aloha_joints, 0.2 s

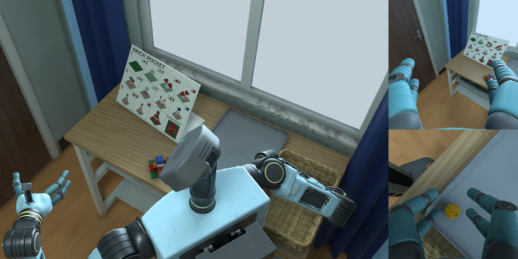R joints -56 40 25 133 70 -68 23, 248 -277 70, 16 47 -87, 94 -33 0, 42, tips 19 -29 131, 19 29 131, -19 29 131, -19 -29 131. L joints 1 42 69 143 98 -93 88, 344 340 513, 87 -40 -27, -43 -90 -6, 112, tips 19 66 131, 19 -66 131, -19 -66 131, -19 66 131. Torso joints 773. Base. Camera -402 297 1467, 55 -33 -76, -51 -86 0
[0.026, 0.728, 1.197, 2.504, 1.717, -1.617, 1.540, 1.00, 0.019, 0.066, 0.131, 0.019, -0.066, 0.131, -0.019, -0.066, 0.131, -0.019, 0.066, 0.131, -0.974, 0.691, 0.438, 2.321, 1.226, -1.188, 0.406, 0.37, 0.019, -0.029, 0.131, 0.019, 0.029, 0.131, -0.019, 0.029, 0.131, -0.019, -0.029, 0.131, 0.773, 0.000, 0.000, 0.000]

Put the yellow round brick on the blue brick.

[0.027, 0.731, 1.197, 2.503, 1.717, -1.617, 1.541, 1.00, 0.019, 0.066, 0.131, 0.019, -0.066, 0.131, -0.019, -0.066, 0.131, -0.019, 0.066, 0.131, -0.976, 0.680, 0.436, 2.321, 1.216, -1.197, 0.400, 0.37, 0.019, -0.029, 0.131, 0.019, 0.029, 0.131, -0.019, 0.029, 0.131, -0.019, -0.030, 0.131, 0.772, 0.000, 0.000, 0.000]
